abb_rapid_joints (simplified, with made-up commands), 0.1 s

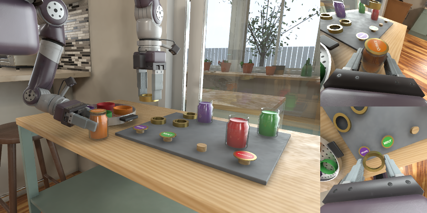R joints 0 51 -4 115 -2 17 -160, 441 -191 141, 0 -1 -100, -31 -95 1, 57. L joints -10 80 25 95 -57 -82 162, 363 -53 48, 30 -90 -31, -95 -32 1, 59. Torso joints 779. Base. Camera -83 -546 245, 83 51 -22, 52 -85 2
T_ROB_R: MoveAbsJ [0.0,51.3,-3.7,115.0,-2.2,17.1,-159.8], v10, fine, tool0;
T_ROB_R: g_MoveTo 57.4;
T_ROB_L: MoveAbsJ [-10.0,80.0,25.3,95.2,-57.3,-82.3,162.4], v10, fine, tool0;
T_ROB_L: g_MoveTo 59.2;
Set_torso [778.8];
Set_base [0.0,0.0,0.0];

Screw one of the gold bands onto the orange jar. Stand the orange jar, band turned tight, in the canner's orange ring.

T_ROB_R: MoveAbsJ [-8.5,48.3,-1.6,119.8,-0.2,13.9,-164.7], v400, fine, tool0;
T_ROB_R: g_MoveTo 47.4;
T_ROB_L: MoveAbsJ [-9.8,80.0,25.3,95.1,-57.4,-82.1,162.4], v10, fine, tool0;
T_ROB_L: g_MoveTo 49.3;
Set_base [-0.2,0.0,0.0];
